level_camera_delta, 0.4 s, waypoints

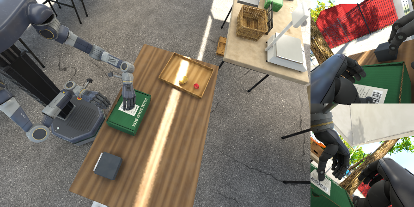R -229 861 404, 72 52 -46, 52 -84 -15, 35, tips 15 22 124, 21 72 126, 4 72 125, -12 73 122, -27 75 109. L -125 893 414, -13 85 -52, -26 47 84, 43, tips 13 -14 124, 21 -72 125, 4 -72 125, -12 -73 122, -27 -76 109. Base. Camera 1015, 6 90 44, 100 -7 0

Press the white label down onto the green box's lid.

R474483460514491506513t500493500i500506500m500506500r500506500l500506500 L496516502500500500494t503494500i500500500m500499500r500500500l500500500 B500500500
